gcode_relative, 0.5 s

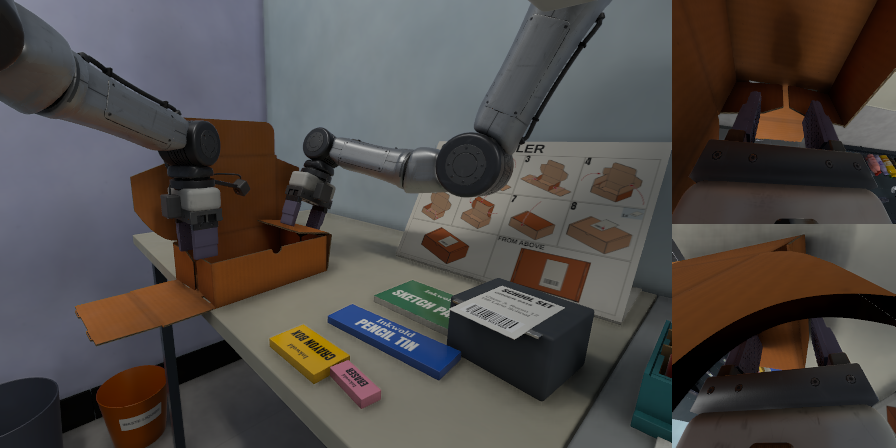R 493 -79 87, -1 40 -92, 3 -92 -40, 62. L 491 148 82, -1 1 -100, -100 0 1, 53. Base. Camera -85 368 260, 70 -67 -23, -69 -72 1

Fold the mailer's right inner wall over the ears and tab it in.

T1 G91 G1 X-0.5 Y15.0 Z-15.0 A-12.7 B-0.3 C-0.1 S58.8
T2 G91 G1 X0.0 Y0.0 Z0.0 A0.0 B0.0 C0.0 S54.0
